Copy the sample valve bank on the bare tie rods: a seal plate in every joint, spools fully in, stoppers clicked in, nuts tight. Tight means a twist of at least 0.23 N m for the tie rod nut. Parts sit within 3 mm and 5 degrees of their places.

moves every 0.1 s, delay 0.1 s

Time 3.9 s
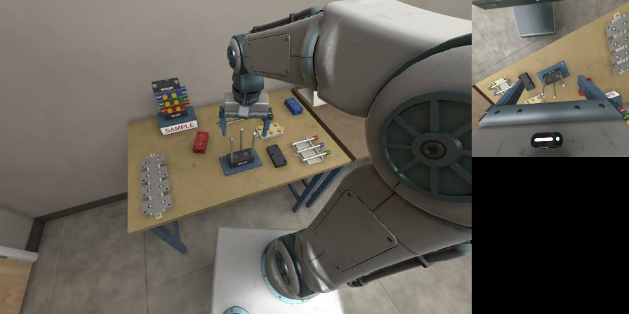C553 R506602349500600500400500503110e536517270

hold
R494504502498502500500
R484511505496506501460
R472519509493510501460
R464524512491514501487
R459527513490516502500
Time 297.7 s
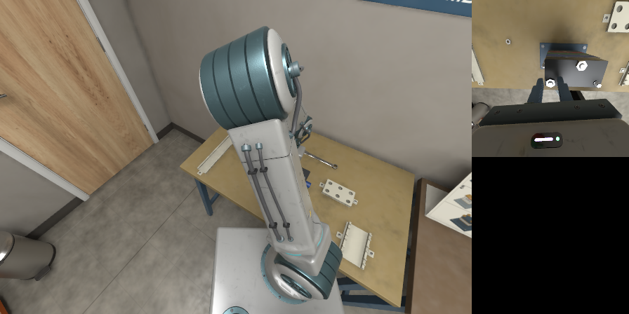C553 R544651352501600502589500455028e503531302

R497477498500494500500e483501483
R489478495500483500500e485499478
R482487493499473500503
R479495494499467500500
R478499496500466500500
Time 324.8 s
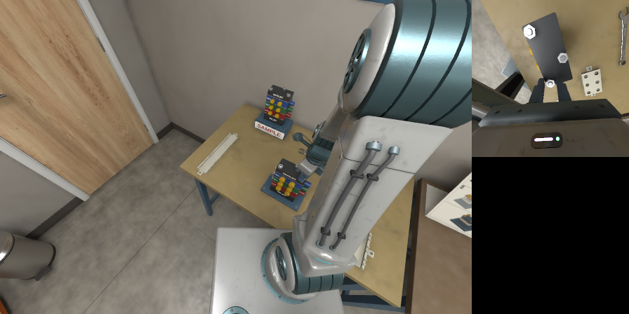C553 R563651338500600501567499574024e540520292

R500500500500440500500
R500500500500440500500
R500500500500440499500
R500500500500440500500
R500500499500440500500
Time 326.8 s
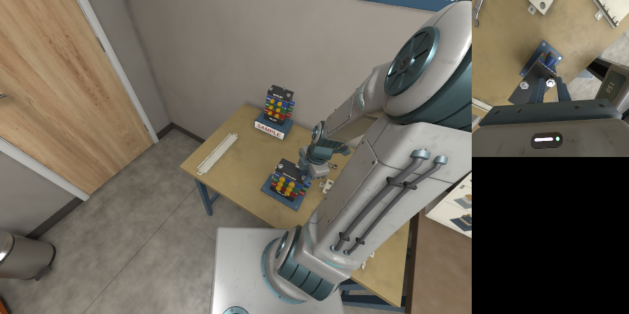C553 R564651338501600499524499403021e549520289

R500500501500499500500
hold
hold
R500500500500517500500
R500500500500535500500
R500500500500549500500
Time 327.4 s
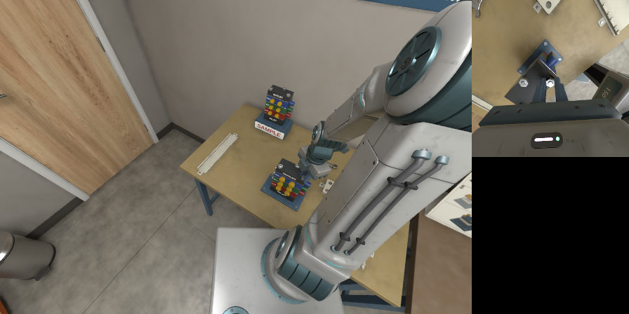C553 R563651338500600499529499404016e549520289

R500500500500555500500
R499500500500559500500
R499500500500560500500
R499500501500560500500
R499500501500560500500
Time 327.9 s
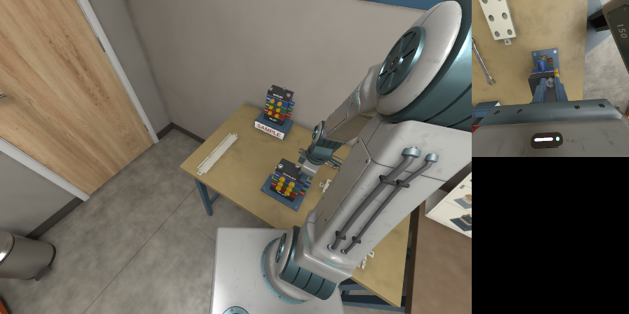C553 R563651338500600499433499426016e547520290

R499500501500560500500
R500500501500560500500
R500500501500559501500
R500500501501560500500
R500500501501560500500
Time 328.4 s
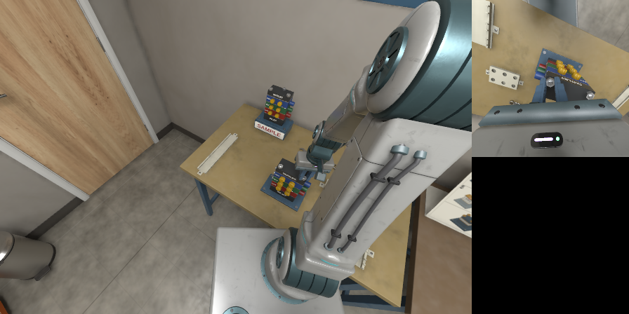C553 R563651338499600499403500523016e545520291

R500500501500560500500
R500500501500560501500
R500500501500560501500
R500500501500560500500
R500500501500560500500
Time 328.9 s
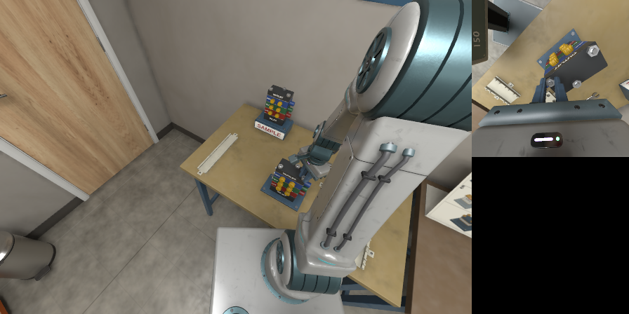C553 R563651338499600500473500596016e542520291

R500500501500560500500
R500500501500560500500
R500500501500560500500
R500500501500560500500
R500500501500560500500
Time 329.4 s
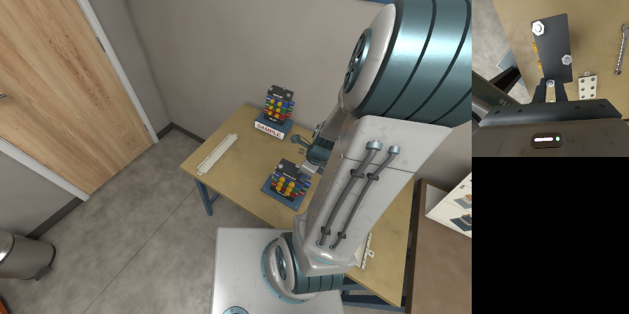C553 R563651338500600500572500570016e539521292

R500500500500558500500
R500500500500549500500
R500500500500537500510
R500500500500521500508
hold
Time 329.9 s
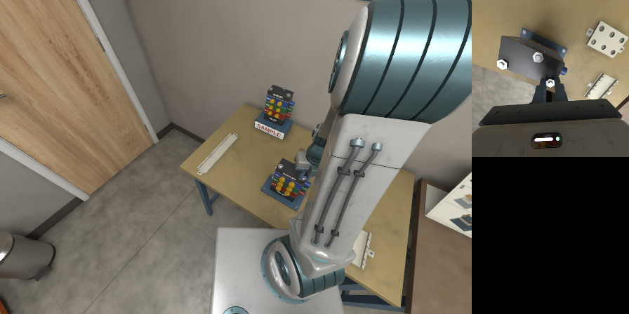C553 R563651338501600500599499485016e536521294

hold
R500500500
hold
hold
R500500500500484500500
R500500500500467500500
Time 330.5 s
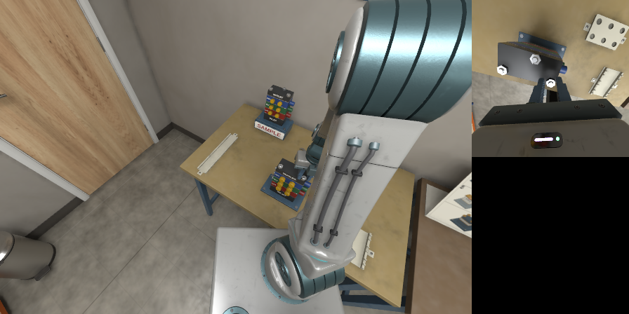C553 R563651339501600500598499480024e535521294

R500500500500454500500
R500500500500447500500
R500500500500444500500
R500500500500443500500
R500500500501443500500
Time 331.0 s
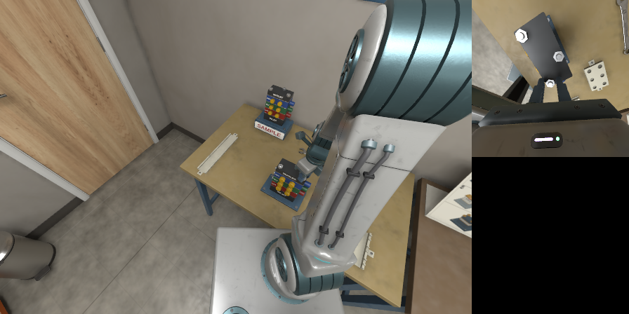C553 R563651339500600500578500563024e539521293

R500500500501443500500
R500499499500443500500
R500499499500442500500
R500500500500442500500
R500500500500443500500
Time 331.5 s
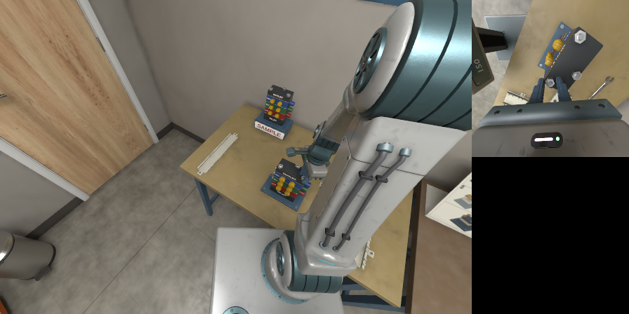C553 R563651338499600501486499599024e542520291

R500500500500443499500
R500500499500443499500
R500500499500443500500
R501500500500443500500
R501500500500442500500
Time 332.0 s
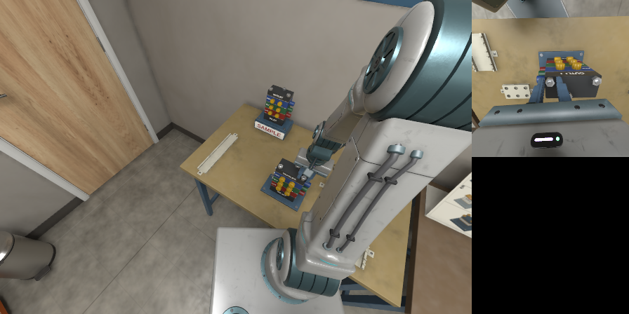C553 R563651338499600500409499541024e544520291

R500500500500442500500
R500500500500443500500
R500500500500445499500
R500500500500453499500
R500500500500464500476
